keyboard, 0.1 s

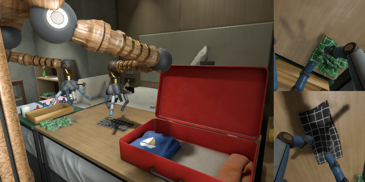R -150 383 1123, 1 100 0, -99 1 12, 50, tips 0 -35 179, 146 0 157, 0 35 179, -146 0 158. L -490 364 1218, 0 100 0, 64 0 -76, 40, tips 0 30 179, 140 0 163, 0 -30 178, -146 0 157. Base. Camera 502, -1 23 97, 100 4 0

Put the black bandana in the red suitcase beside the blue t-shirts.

R> a2 w3 e4
